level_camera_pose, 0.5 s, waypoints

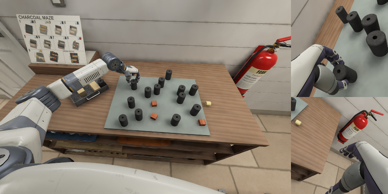R 569 338 121, 0 100 0, 21 0 98, 96, tips 15 -12 123, 21 106 124, 4 106 125, -13 107 122, -28 104 102. L -77 527 535, 1 100 0, -74 0 -67, 34, tips 15 -21 124, 24 -70 125, 6 -70 125, -10 -40 63, -21 -39 57. Base. Head 12 52. Camera 600, 0 79 61, 100 0 0
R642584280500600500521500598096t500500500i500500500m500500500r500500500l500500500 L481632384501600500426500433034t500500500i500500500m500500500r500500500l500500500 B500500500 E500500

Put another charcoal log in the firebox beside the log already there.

L473617385501600500426500432019t502480495i498512497m500509498r500500495l500500496
